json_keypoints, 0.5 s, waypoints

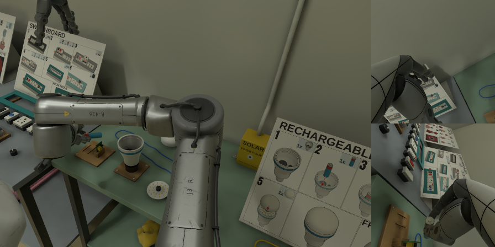R 543 248 96, 66 -14 -74, 44 87 23, 5, tips 16 35 134, 17 64 135, 7 49 68, -11 46 60. L 599 330 376, 0 0 -100, -100 0 0, 104, tips 9 10 133, 25 -112 135, 6 -113 135, -11 -113 131. Base. Camera 34 -251 651, 76 26 -59, 37 -92 8
{"right": {"points": [463.9, 264.6, 184.7, 537.2, 237.4, 92.8, 548.1, 259.1, 98.5], "thumb": [16.0, 35.1, 134.1], "index": [17.0, 63.9, 135.0], "middle": [6.9, 48.6, 67.7], "ring": [-10.8, 46.5, 60.0]}, "left": {"points": [599.3, 330.6, 496.4, 537.3, 330.4, 376.5, 661.0, 330.4, 376.3], "thumb": [8.8, 10.0, 133.1], "index": [24.9, -112.4, 134.9], "middle": [6.5, -112.6, 135.3], "ring": [-11.3, -113.2, 131.3]}, "base": [0.0, 0.0, 0.000]}

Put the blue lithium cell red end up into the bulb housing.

{"right": {"points": [488.2, 244.6, 242.2, 538.9, 228.3, 134.2, 552.1, 242.1, 140.2], "thumb": [17.2, 49.8, 129.7], "index": [19.0, 50.4, 130.4], "middle": [6.7, 47.8, 68.1], "ring": [-10.8, 45.7, 60.6]}, "left": {"points": [599.5, 330.2, 496.3, 537.5, 330.2, 376.4, 661.2, 330.1, 376.2]}, "base": [0.1, 0.0, 0.000]}
